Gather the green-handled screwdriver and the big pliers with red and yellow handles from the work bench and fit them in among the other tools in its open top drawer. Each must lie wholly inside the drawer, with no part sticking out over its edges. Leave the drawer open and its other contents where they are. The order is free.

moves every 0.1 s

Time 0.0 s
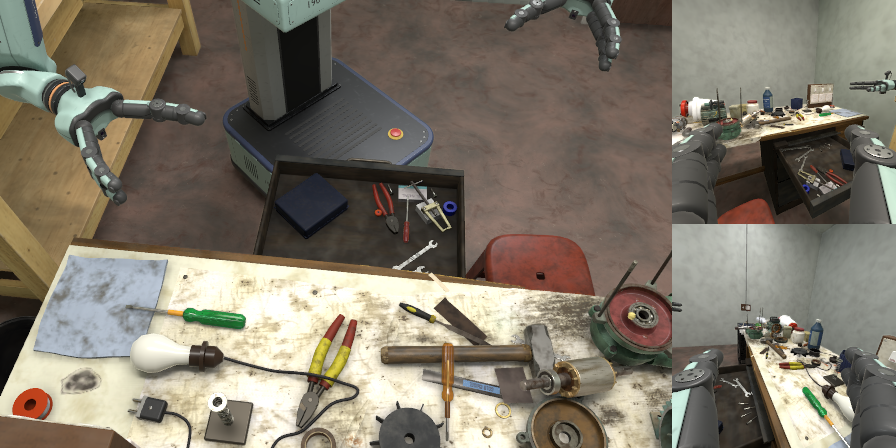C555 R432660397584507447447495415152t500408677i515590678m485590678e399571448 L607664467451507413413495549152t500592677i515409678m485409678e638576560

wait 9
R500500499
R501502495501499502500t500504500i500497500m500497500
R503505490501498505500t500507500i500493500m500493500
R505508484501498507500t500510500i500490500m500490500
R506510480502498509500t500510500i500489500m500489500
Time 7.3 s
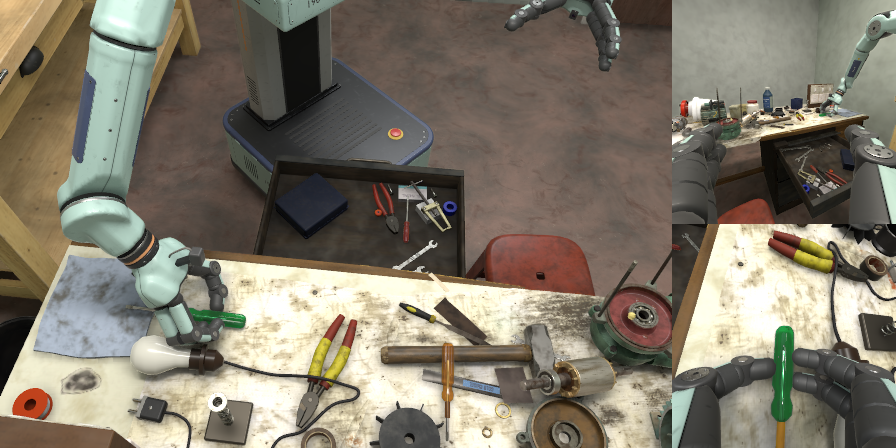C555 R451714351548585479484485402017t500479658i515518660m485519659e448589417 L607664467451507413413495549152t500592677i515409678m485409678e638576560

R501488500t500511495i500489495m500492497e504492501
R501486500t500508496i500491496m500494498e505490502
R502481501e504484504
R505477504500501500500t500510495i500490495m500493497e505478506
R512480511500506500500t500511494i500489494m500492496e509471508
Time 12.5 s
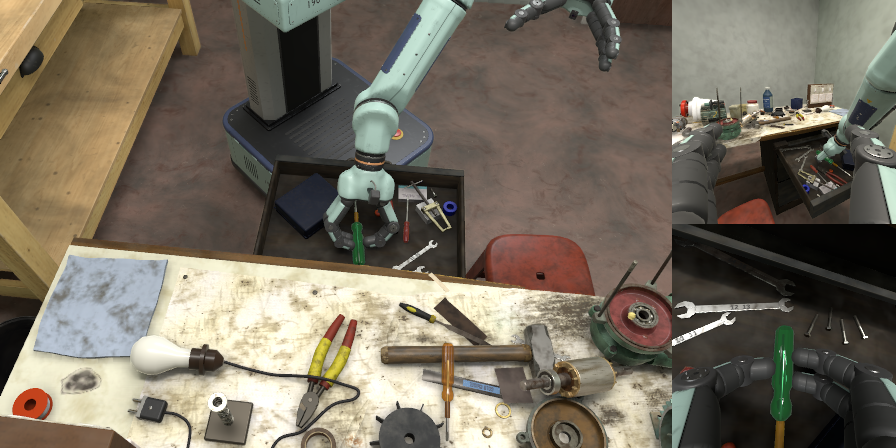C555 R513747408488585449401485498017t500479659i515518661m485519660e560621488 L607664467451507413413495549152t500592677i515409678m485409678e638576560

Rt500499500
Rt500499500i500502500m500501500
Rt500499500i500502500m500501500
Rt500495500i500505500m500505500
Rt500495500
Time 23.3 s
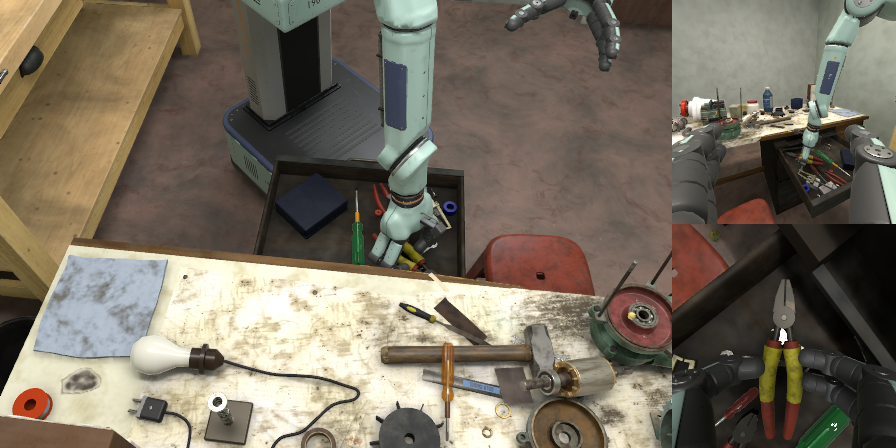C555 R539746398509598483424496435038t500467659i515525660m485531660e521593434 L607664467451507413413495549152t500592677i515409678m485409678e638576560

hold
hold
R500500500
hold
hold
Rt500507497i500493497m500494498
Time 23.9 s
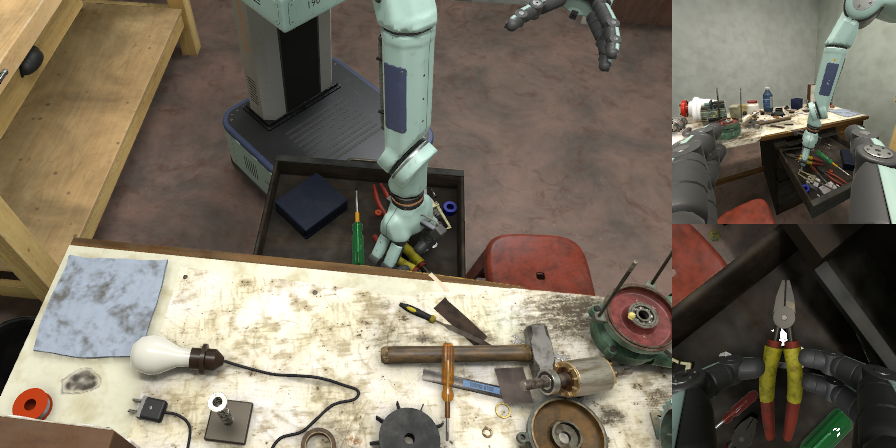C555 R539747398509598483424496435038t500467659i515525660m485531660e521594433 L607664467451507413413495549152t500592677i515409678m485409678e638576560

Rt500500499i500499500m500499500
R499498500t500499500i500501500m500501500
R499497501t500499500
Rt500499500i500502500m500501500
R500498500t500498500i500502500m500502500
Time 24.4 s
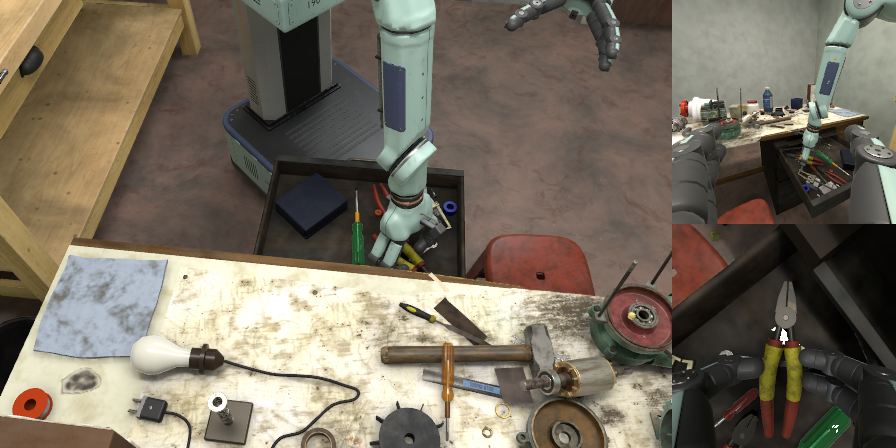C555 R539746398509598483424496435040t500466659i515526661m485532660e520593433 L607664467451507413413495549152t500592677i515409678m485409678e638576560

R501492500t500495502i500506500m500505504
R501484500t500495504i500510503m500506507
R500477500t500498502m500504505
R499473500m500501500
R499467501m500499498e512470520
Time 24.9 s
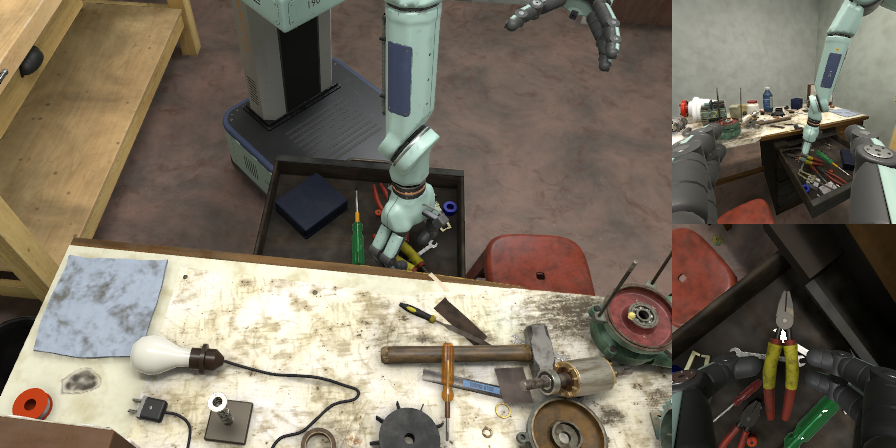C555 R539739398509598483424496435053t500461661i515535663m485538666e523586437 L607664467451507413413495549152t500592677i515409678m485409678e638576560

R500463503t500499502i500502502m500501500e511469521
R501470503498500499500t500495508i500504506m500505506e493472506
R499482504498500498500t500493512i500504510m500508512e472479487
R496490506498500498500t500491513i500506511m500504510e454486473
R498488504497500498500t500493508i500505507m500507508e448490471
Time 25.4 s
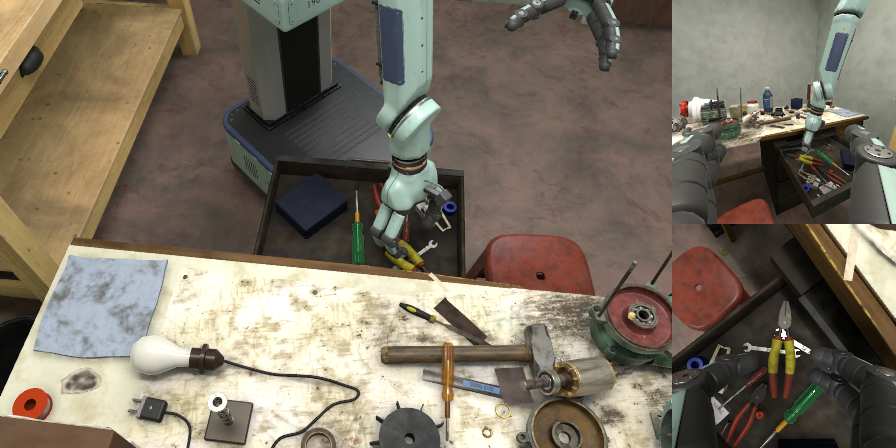C555 R539725400511597481424496435066t500455673i515542673m485545674e514573436 L607664467451507413413495549152t500592677i515409678m485409678e638576560

R501485502496500497500i500507505e455493478
R501484503496500497500e461493484
R500479506494500494500e455492485
R500473508491500492500t500499500e449491485
R500467510489499490500
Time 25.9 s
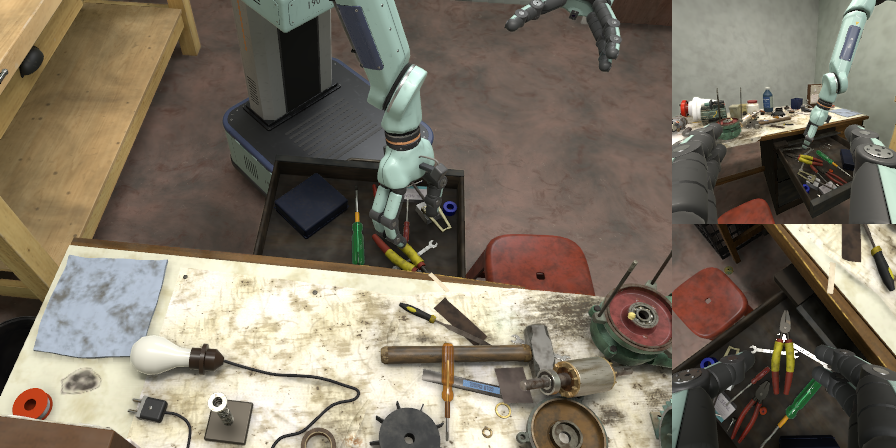C555 R539716402517594472424495436076t500450677i515549678m485549678e490568427 L607664467451507413413495549152t500592677i515409678m485409678e638576560

R501464512488499490500
R501466512489499490500
R501473510491499492500
R500484507494500495500
R500494503
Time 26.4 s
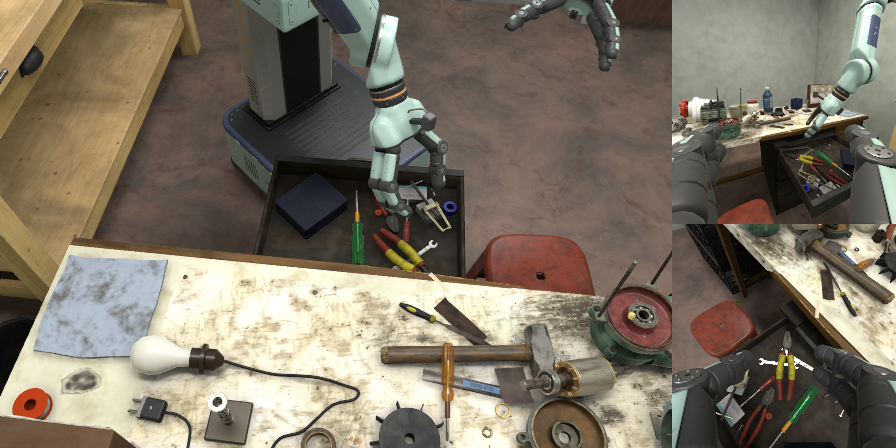C555 R540699407532583455424494436077t500450677i515549678m485549678e475564426 L607664467451507413413495549152t500592677i515409678m485409678e638576560

R500499501500500499500
hold
hold
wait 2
R500501500
hold
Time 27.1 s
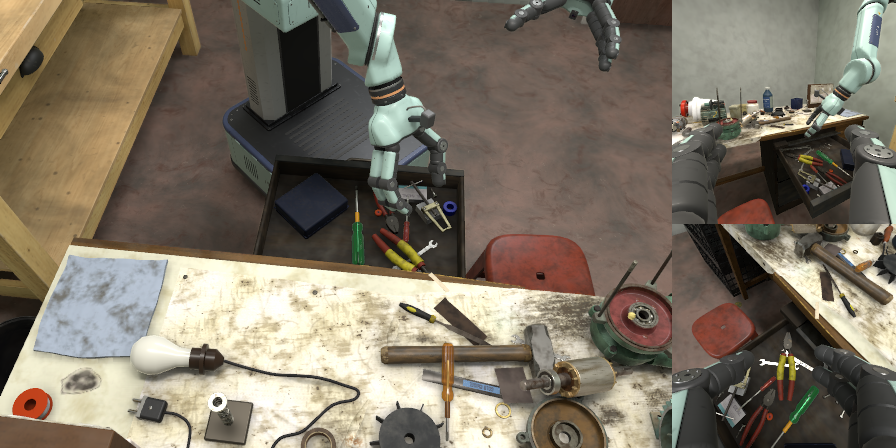C555 R540699407532583455424495436077t500450677i515549678m485549678e475564426 L607664467451507413413495549152t500592677i515409678m485409678e638576560

hold
R499500500
hold
hold
hold
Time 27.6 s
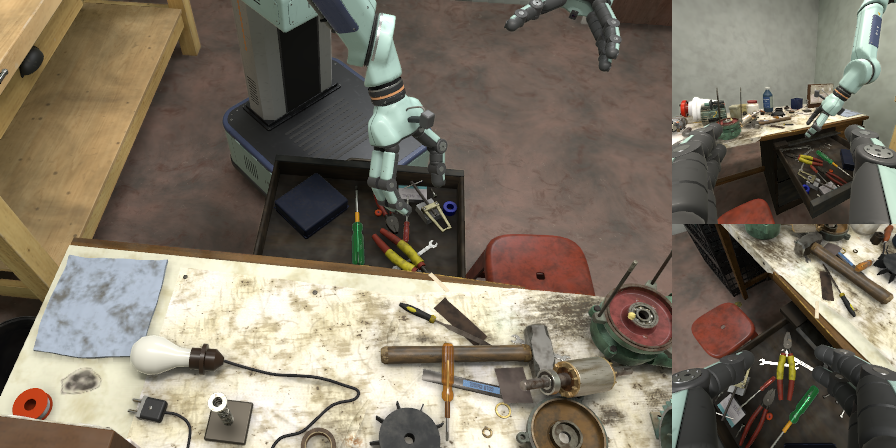C555 R539699407532583455424495436077t500450677i515549678m485549678e475564426 L607664467451507413413495549152t500592677i515409678m485409678e638576560

hold
hold
hold
hold
hold
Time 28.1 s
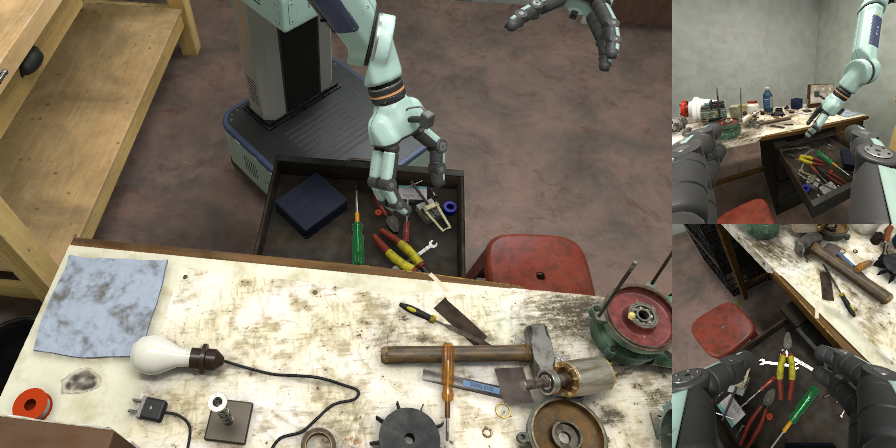C555 R539699407532583455424495436077t500450677i515549678m485549678e475564426 L607664467451507413413495549152t500592677i515409678m485409678e638576560

done
